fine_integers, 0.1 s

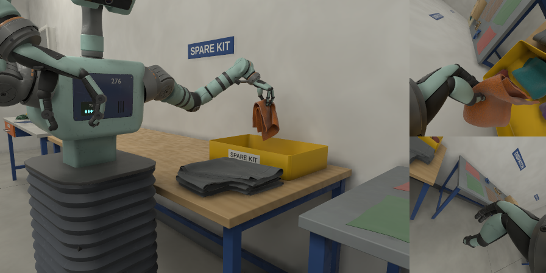R 463 -251 302, 6 7 -100, 64 76 9, 47, tips 13 10 105, 18 69 105, 4 69 105. L 193 738 279, 8 20 -98, -99 -11 -11, 1, tips 7 -27 104, 18 -38 104, 3 -43 107. Base. Camera 909 -441 349, -67 72 -16, 73 68 0
46328,-25108,30207,10642,29186,1288,4675,1293,958,10490,1772,6885,10524,355,6902,10497,19316,73773,27910,-21930,19433,1102,93,702,-2699,10393,1780,-3827,10419,311,-4278,10737,0,0,0

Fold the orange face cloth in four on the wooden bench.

46316,-25121,30217,10639,29181,1294,4669,1302,945,10490,1769,6898,10525,359,6929,10532,22066,71937,27999,-21456,20072,-9,0,1581,-6090,8740,1437,-1829,9192,467,-2716,9797,10,0,-2
